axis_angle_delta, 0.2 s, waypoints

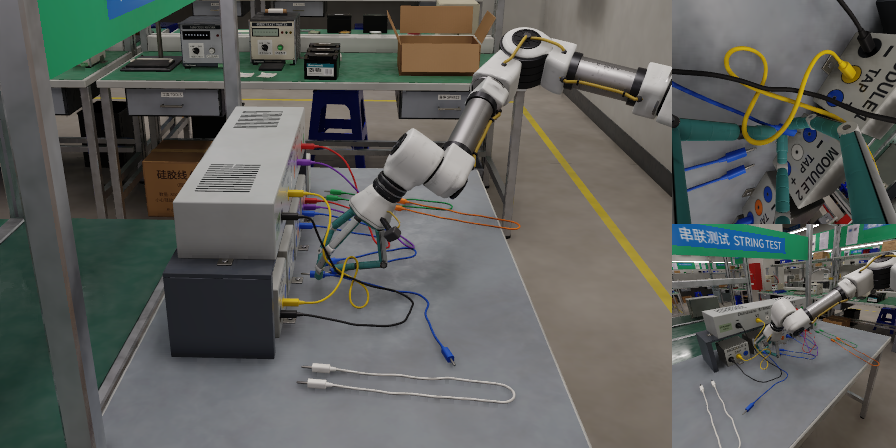R 818 -93 817, 58 0 -82, 82 0 58, 12, tips 0 -16 168, 10 3 196, -10 3 196. Base. Camera 736 1152 1460, 4 -92 -40, -100 -4 0

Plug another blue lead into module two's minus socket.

position: 1.4 0.1 -0.1; rotation: -0.01 0.34 0.94 1.6; gripper: 0.0; thumb: 0.0 0.0 0.0; index: -1.1 -0.2 -0.4; middle: 1.1 -0.2 -0.4
base: 0.0 0.0 0.0
